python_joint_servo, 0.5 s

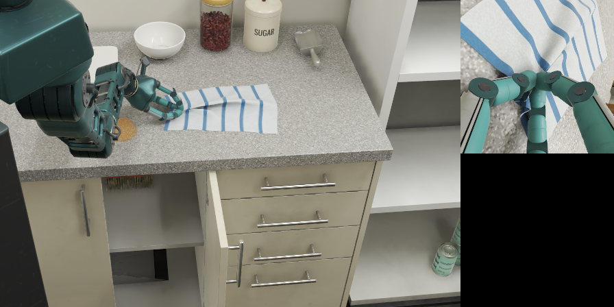R joints -36 31 58 -22 -49 127, 625 219 926, 64 -51 -58, -32 -86 41, 0, tips 0 -8 152, 3 2 153, -8 5 152. Torso joints 766. Camera -457 -732 2040, 61 43 -66, 61 -79 4
arm.servo_j([-0.634, 0.542, 1.016, -0.385, -0.850, 2.213])
arm.gripper.move(0.000)
arm.move_thumb(0.000, -0.008, 0.152)
arm.move_index(0.003, 0.002, 0.153)
arm.move_middle(-0.008, 0.005, 0.152)
torso.move(0.766)

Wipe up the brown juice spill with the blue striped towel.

arm.servo_j([-0.698, 0.432, 1.211, -0.391, -0.960, 2.243])
arm.gripper.move(0.046)
arm.move_thumb(0.000, 0.024, 0.129)
arm.move_index(-0.032, -0.019, 0.114)
arm.move_middle(0.029, -0.017, 0.116)
